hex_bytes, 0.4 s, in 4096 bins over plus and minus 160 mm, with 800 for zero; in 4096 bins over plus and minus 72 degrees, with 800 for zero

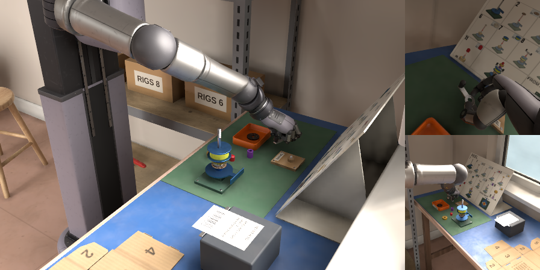R 217 626 1036, 18 93 32, 88 0 -48, 7, tips 15 25 90, 15 52 92, 5 37 57, -8 34 51. Base. Camera 652, -1 51 86, 100 1 0

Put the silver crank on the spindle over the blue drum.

63F6A1419847800742FFF8008008008008008008008017ED8008007DE800800800
